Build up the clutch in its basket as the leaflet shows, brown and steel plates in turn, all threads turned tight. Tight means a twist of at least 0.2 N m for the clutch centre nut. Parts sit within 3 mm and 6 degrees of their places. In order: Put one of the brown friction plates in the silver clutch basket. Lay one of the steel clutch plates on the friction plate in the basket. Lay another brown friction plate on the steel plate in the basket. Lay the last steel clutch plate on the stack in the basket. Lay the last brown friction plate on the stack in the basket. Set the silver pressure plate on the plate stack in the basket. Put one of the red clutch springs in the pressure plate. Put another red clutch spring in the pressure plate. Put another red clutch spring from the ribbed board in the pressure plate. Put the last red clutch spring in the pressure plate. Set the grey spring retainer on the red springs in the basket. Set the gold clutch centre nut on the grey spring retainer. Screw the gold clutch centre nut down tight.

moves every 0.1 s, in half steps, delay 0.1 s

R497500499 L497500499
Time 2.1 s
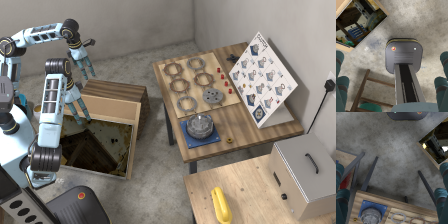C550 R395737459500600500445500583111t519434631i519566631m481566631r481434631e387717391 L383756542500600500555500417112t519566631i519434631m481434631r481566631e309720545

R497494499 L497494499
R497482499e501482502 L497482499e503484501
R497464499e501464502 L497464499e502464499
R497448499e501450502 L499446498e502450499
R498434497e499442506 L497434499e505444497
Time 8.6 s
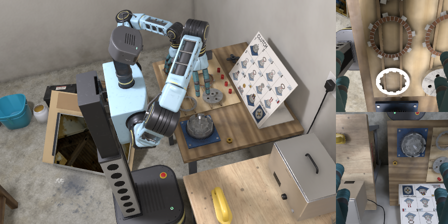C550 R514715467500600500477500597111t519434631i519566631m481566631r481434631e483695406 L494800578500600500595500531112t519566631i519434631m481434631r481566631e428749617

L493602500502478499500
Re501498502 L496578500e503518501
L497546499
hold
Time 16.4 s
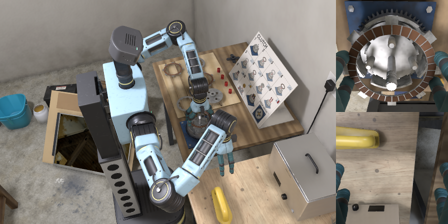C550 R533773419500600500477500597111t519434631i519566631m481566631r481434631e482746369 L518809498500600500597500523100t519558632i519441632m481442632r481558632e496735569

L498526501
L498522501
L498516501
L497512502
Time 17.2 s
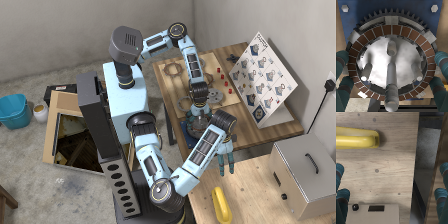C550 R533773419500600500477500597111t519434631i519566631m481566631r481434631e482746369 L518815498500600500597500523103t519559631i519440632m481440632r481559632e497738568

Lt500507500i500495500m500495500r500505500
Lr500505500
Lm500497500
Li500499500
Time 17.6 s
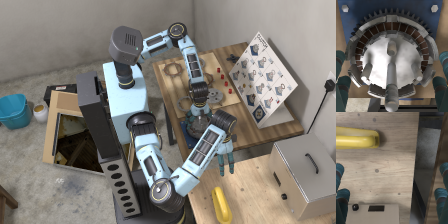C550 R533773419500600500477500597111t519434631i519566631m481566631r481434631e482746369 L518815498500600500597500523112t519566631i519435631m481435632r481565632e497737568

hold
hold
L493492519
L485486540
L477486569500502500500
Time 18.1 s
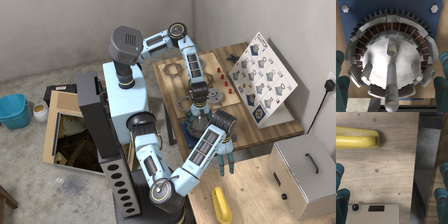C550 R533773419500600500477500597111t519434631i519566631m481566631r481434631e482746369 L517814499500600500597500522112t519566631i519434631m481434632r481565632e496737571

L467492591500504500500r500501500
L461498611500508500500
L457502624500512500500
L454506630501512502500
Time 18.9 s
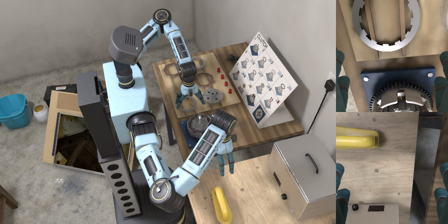C550 R533773419500600500477499597111t519434631i519566631m481566631r481434631e482746369 L505815534501600499599500513112t519566631i519434631m481434632r481567632e473737603

L481530552
L490522530
L494512513
hold
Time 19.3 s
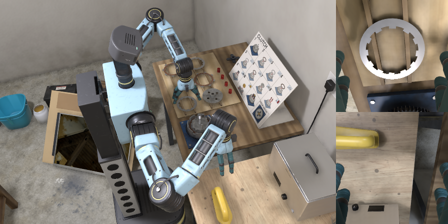C550 R533773419500600500477500597111t519434631i519566631m481566631r481434631e482746369 L503819543500600499599500512112t519566631i519434631m481434632r481567632e467740607

hold
hold
L498518501502502499500
L498536501
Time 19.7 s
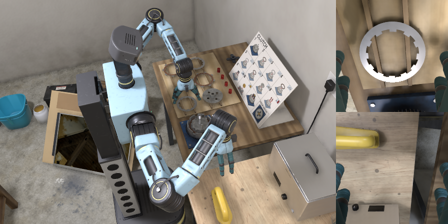C550 R533773419500600500477500597111t519434631i519566631m481566631r481434631e482746369 L502819543500600500599500512112t519566631i519434631m481434632r481567632e467740607

L498550501
L498550501
L497542502
L497532502
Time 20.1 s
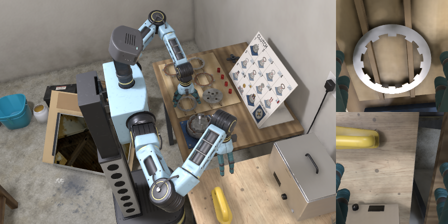C550 R533773419500600500477500597111t519434631i519566631m481566631r481434631e482746369 L502828543500600500599500511112t519566631i519434631m481434632r481567632e470744606

L498520501
hold
hold
Lt500494500i500506500m500506500r500493500
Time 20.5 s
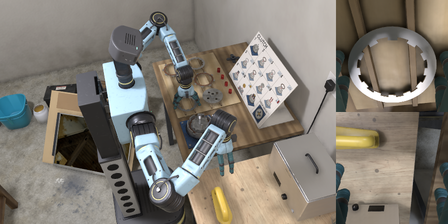C550 R533773419500600500477500597111t519434631i519566631m481566631r481434631e482746369 L502830543500600500599500511112t519566631i519434631m481434632r481567632e471745606

Lt500493501i500505501m500505501r500494501
Lt500496501i500507502m500507502r500492502
Lt500497501i500507502m500507502r500493502
Lr500493501
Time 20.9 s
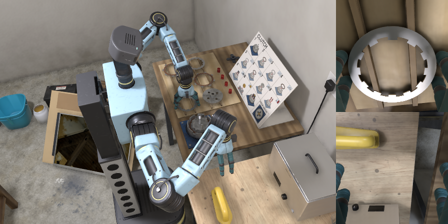C550 R533773419500600500477500597111t519434631i519566631m481566631r481434631e482746369 L502830543500600500599500511105t519560632i519439632m481439632r481561633e471745606

Lm500506501
Li500504501
hold
Lt500498500i500504501r500497501
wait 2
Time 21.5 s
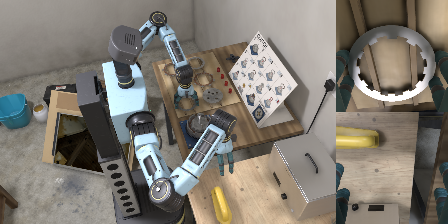C550 R533773419500600500477500597111t519434631i519566631m481566631r481434631e482746369 L502830543500600500599500511100t519558632i519442633m481442633r481558633e471745606

L498486501i500504500m500504500r500496500
L497468499
L498442497t500498500e488470503
L499418491r500496501e489458497
L506396475500496500500
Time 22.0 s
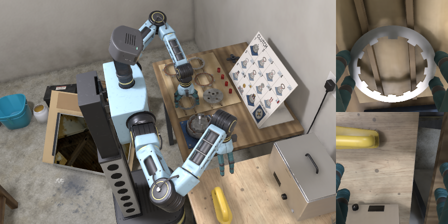C550 R533773419500600500477500597111t519434631i519566631m481566631r481434631e482746369 L503824543500600500599500511099t519558632i519443632m481443632r481557632e469741606

L511382458500494500500m500503501
L521384428500492500500i500503501
L530394404500492500500
L537418378500490500500
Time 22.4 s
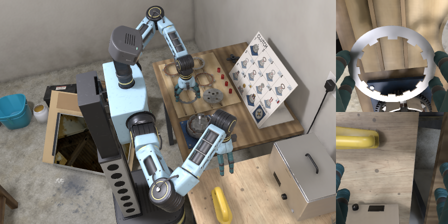C550 R533773419500600500477500597111t519434631i519566631m481566631r481434631e482746369 L505806535501600500599499515099t519557632i519443632m481443632r481557632e474732600

L541440361498490501500e588458384
L541470354498490501500e587472371
L541496357498492501500
L535530382497494499500
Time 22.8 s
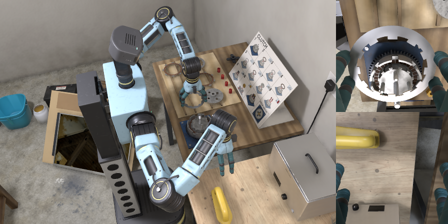C550 R533773419500600500477500597111t519434631i519566631m481566631r481434631e482746369 L512796516500600501598500519099t519557632i519443632m481443632r481557632e485727585

L525556411
L515568448
L506564475498498497500
L501546490
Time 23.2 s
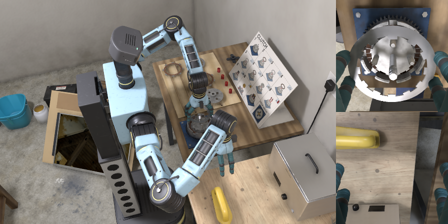C550 R533773419500600500477500597111t519434631i519566631m481566631r481434631e482746369 L517803499499600501598500522099t519557632i519443633m481443632r481557632e494730569

hold
L497508499
hold
hold
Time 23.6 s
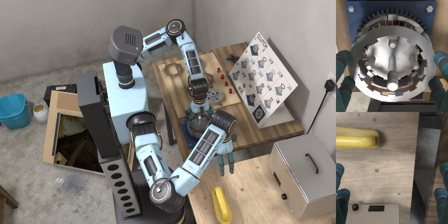C550 R533773419500600500477500597111t519434631i519566631m481566631r481434631e482746369 L517809497500600501597499523099t519557632i519443633m481443632r481557632e496732567

hold
L498506504
L498514504500498500500
L498520504
L499522503
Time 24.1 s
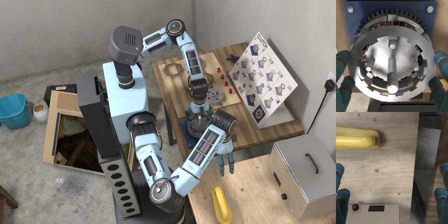C550 R533773419500600500477500597111t519434631i519566631m481566631r481434631e482746369 L517811498500600500597499523099t519557632i519443633m481443632r481557632e496733568

L498520501
L498518501
L498512501
L497508502m500503501r500497501
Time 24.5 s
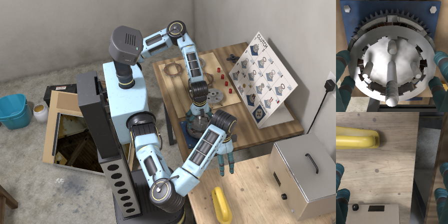C550 R533773419500600500477500597111t519434631i519566631m481566631r481434631e482746369 L517814498500600501597500523099t519557632i519443633m481443632r481557632e496734567

Lt500499500i500501500m500501500r500499500
Lt500501500i500499500m500499500r500501500
Lt500503500i500496500m500497500r500503500
Lt500505500i500496500m500495500r500505500
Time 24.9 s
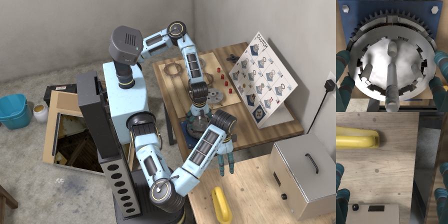C550 R533773419500600500477500597111t519434631i519566631m481566631r481434631e482746369 L517815498500600500597500524100t519558632i519442632m481442632r481558632e496735567

hold
Li500498500
hold
hold
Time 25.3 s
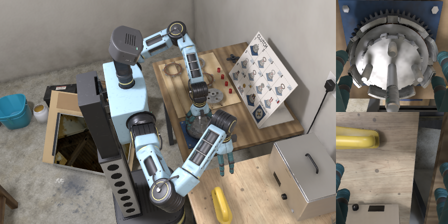C550 R533773419500600500477500597111t519434631i519566631m481566631r481434631e482746369 L517815498500600500597500524109t519563632i519438632m481438632r481563632e496735567

hold
L501492521
L504486545
L506486578500502500500t500501500i500499500m500499500
L511490604500506500500t500502500i500498500m500498500r500502500
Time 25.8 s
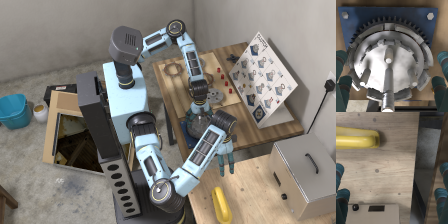C550 R533773419500600500477500597111t519434631i519566631m481566631r481434631e482746369 L518813504501600500597499523110t519563632i519437632m481437632r481563632e494734573

L513496626500514500500i500497499m500498499r500502499
L514498640500520500500t500502499m500498499r500502499
L515500646500524500500e432506599
L515500649501526502500
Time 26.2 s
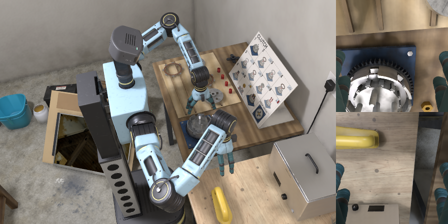C550 R533773419500600500477500597111t519434631i519566631m481566631r481434631e482746369 L521813523501600500599499516112t519565631i519435632m481435632r481565631e488734585

L518502649501528502500r500501500
L516502650503530501500m500499500
L516504650502530499500
L516506650502530499500
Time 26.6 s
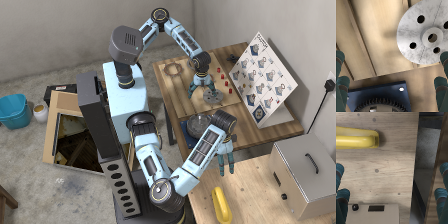C550 R533773419500600501477499597111t519434631i519566631m481566631r481434631e482746369 L524813550500600499600500497112t519566631i519434631m481434631r481566631e472737603

L516508648502526499500
L515510646503524501500e444518535
L514512633503518501500e456514525
L513516615502512499500e468514517
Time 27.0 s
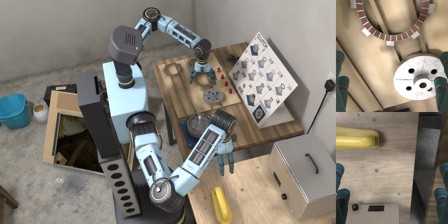C550 R533773419500600500477500597111t519434631i519566631m481566631r481434631e482746369 L527815574500600499599500483112t519566631i519434631m481434631r481566631e461741610

L509520591502506499500e479510511
L506522567e490512506
L504516540
hold
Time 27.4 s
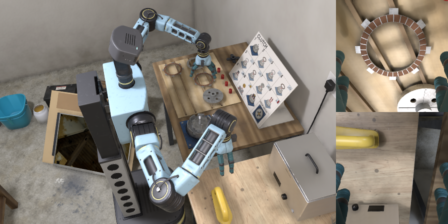C550 R533773419500600500477500597111t519434631i519566631m481566631r481434631e482746369 L528818587500600499598500480112t519566631i519434631m481434631r481566631e458743612

hold
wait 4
L499498498
hold
hold
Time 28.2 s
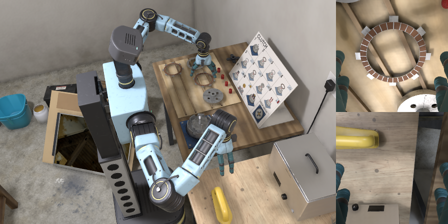C550 R533773419500600500477500597111t519434631i519566631m481566631r481434631e482746369 L528819587500600500598500481112t519566631i519434631m481434631r481566631e458743612

L497500499
L497500499
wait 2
L499516498
L500534500
L500548500
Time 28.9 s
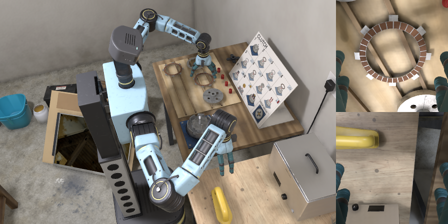C550 R533773419500600500477500597111t519434631i519566631m481566631r481434631e482746369 L528821587500600500598500481112t519566631i519434631m481434631r481566631e459744612

L501550502
L498544501
L497534499
hold
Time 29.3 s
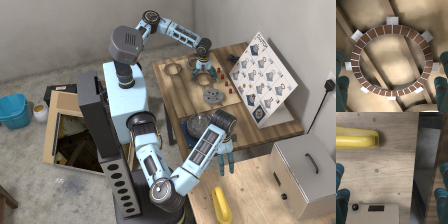C550 R533773419500600500477500597111t519434631i519566631m481566631r481434631e482746369 L529829587500600500598500481112t519566631i519434631m481434631r481566631e461746611

hold
L498502501
Lt500494501i500505500m500506500r500494500
Lt500493501i500505501m500506501r500495501
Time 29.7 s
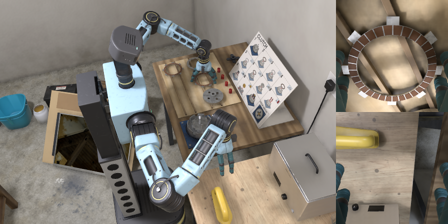C550 R533773419500600500477500597111t519434631i519566631m481566631r481434631e482746369 L529830587500600500598500481112t519564631i519436632m481435632r481565632e461747611

Lt500495501i500507502m500507502r500493502
Lt500496499i500503499m500503499r500497499
Lm500502499
Lt500501499i500498499m500498499r500502499
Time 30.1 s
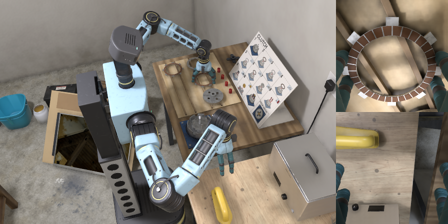C550 R533773419500600500477500597111t519434631i519566631m481566631r481434631e482746369 L529830587500600500598500481103t519559631i519440632m481440632r481560632e461747611

Lt500498501i500505502m500505502r500496502
Lt500496502i500507503m500507503r500494503
Lt500492502i500510502m500510502r500490502
Lt500493501
hold
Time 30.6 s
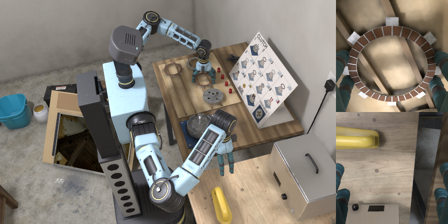C550 R533773419500600500477500597111t519434631i519566631m481566631r481434631e482746369 L529830587500600500598500481100t519557631i519441632m481441632r481558632e461747611

hold
Lr500493501
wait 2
L497484499
L498466497
L497442492
L497424483500502500500
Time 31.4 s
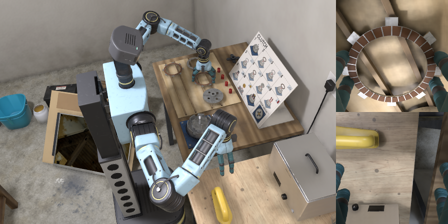C550 R533773419500600500477500597111t519434631i519566631m481566631r481434631e482746369 L529827587500600500598500481100t519557631i519441632m481441632r481558632e460746611

L494406464500504500500e495462496
L489398441501508502500e502458492
L486400412501512502500
L484408387501514502500
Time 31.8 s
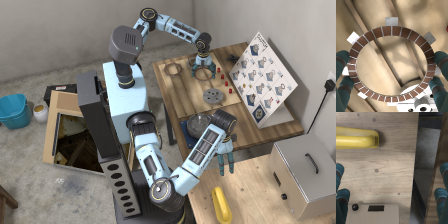C550 R533773419500600500477500597111t519434631i519566631m481566631r481434631e482746369 L528812580500600500598500478100t519557631i519441632m481441632r481558632e460740611

L481424368498516501500
L479440357498518501500
L477456349498520501500e561460450
L476466348498522501500e568460439
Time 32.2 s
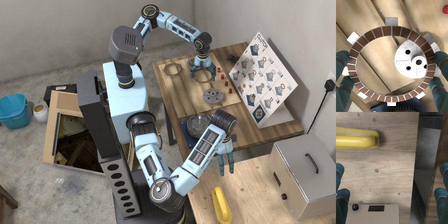C550 R533773419500600500477500597111t519434631i519566631m481566631r481434631e482746369 L526800562500600501595500470100t519557631i519441632m481441632r481558632e465735607

L475476343498522501500
L475484343498522501500
L475490343498520501500
L475498343498518501500
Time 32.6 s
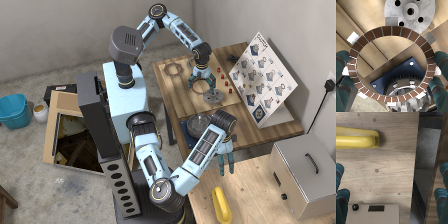C550 R533773419500600500477500597111t519434631i519566631m481566631r481434631e482746369 L522795533500600501591501457100t519557631i519441632m481441632r481558632e479728592

L475508346497516499500e569488396
L476522352497514499500e563496393
L479540376496512500500e553508403
L483556405
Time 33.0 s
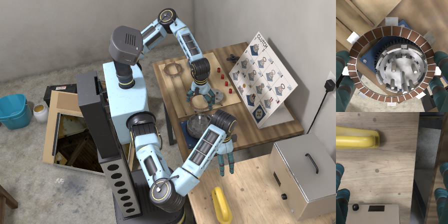C550 R533773419500600500477500597111t519434631i519566631m481566631r481434631e482746369 L519797508500600501586501449100t519557631i519441632m481442632r481558632e490726575

L488562439
L492558465
L495540484
L497522495
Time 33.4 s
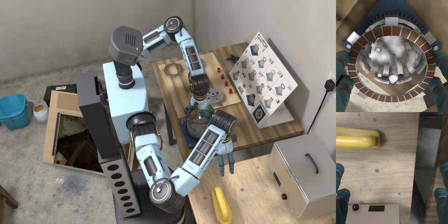C550 R533773419500600500477500597111t519434631i519566631m481566631r481434631e482746369 L518806498499600500585501447100t519557631i519441632m481442632r481558632e495730567

hold
hold
hold
hold
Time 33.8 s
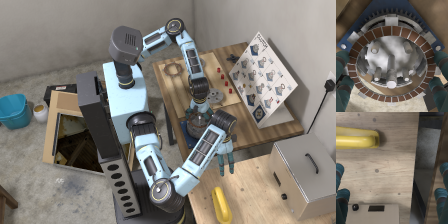C550 R533773419500600500477500597111t519434631i519566631m481566631r481434631e482746369 L517808497500600500585500447100t519557631i519441632m481441632r481558632e495731567

hold
hold
L497498502
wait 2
L498508504
L498516504
L498524504
L498526504
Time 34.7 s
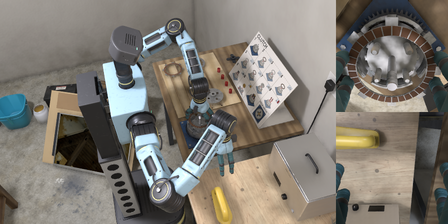C550 R533773419500600500477500597111t519434631i519566631m481566631r481434631e482746369 L517809498500600500585500447100t519557631i519441632m481442632r481558632e495731568

L498524504
L497520502
L498514501
Lt500496501i500506501m500506501r500494501
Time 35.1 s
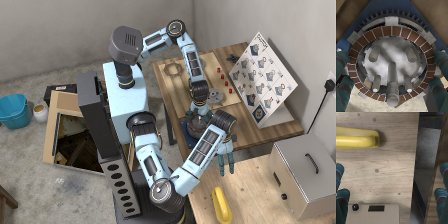C550 R533773419500600500477500597111t519434631i519566631m481566631r481434631e482746369 L517814498499600500585500447100t519557631i519441632m481441632r481558632e496733567

L498504501t500499500i500502500m500502500r500498500
Lt500501500i500499500m500499500r500501500
Lt500503500i500497500m500497500r500503500
Lt500505501i500496501m500496501r500505501
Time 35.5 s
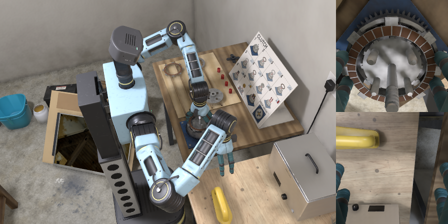C550 R533773419500600500477500597111t519434631i519566631m481566631r481434631e482746369 L518815498500600500585500447103t519559631i519440631m481440631r481559632e496733567

L497498502t500507500i500495500m500496500r500506500
Lm500497500
Lm500498499
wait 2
L497480518m500499500
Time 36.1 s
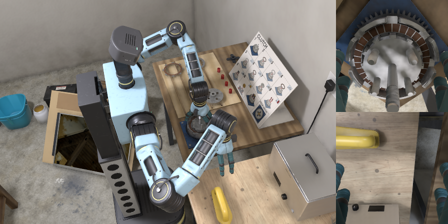C550 R533773419500600500477500597111t519434631i519566631m481566631r481434631e482746369 L517815498500600500585500447112t519566631i519434631m481435631r481566632e496733567

L499462540
L499456578
L501464612500498500500
L501476641502494499500
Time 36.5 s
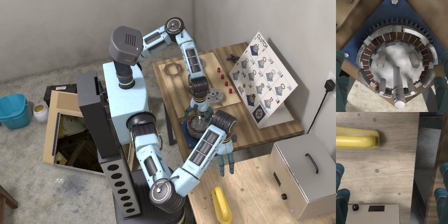C550 R533773419500600500477499597111t519434631i519566631m481566631r481434631e482746369 L518809506500600499585500447112t519566631i519434631m481434631r481566632e491731577

L500486655502490499500
L500494663503486501500e415504609
L501498664501484502500e406510603
L499500665501482502500
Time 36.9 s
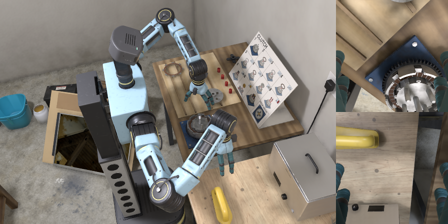C550 R533773419500600500477500597111t519434631i519566631m481566631r481434631e482746369 L518807531500600499588499453112t519566631i519434631m481434631r481566632e477731596

L500502667502480499500
L500504667503478501500
L500504667503478501500
L500506667503478501500e411528546
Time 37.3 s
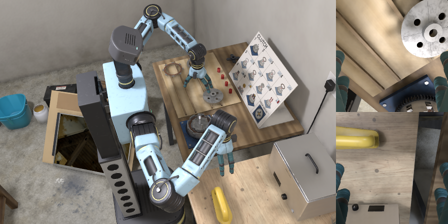C550 R533773419500600501477499597111t519434631i519566631m481566631r481434631e482746369 L519807558500600499593499463112t519566631i519434631m481434631r481566632e460736609

L500508667503480501500
L500510667503480501500
L502514666503482501500
L502518666503482501500
